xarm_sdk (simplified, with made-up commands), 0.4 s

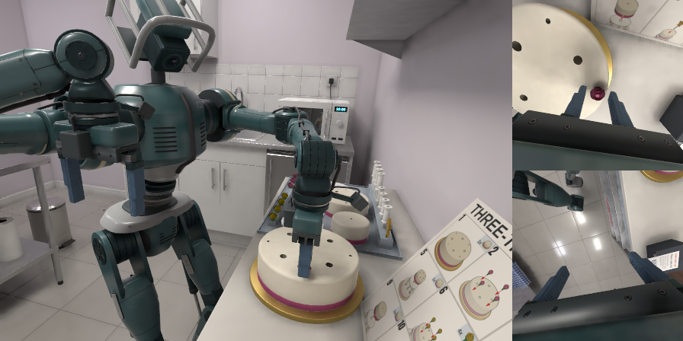R 302 -308 252, 0 0 -100, 96 29 0, 110. L 538 -63 107, 1 0 -100, 35 -94 0, 41. Base. Camera 724 -501 438, -55 78 -30, 81 59 4
right.set_servo_cartesian([301.8, -307.6, 252.4, -179.9, 0.2, 106.9])
right.set_gripper_position(850)
left.set_servo_cartesian([538.3, -63.1, 107.1, 179.9, -0.4, 20.3])
left.set_gripper_position(315)
base.move(0.0, 0.0, 0.0)

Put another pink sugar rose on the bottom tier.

right.set_servo_cartesian([301.6, -307.6, 252.4, -179.9, 0.2, 106.9])
left.set_servo_cartesian([514.1, -11.1, 143.9, 179.9, -0.4, 20.3])
base.move(-0.1, 0.1, 0.0)
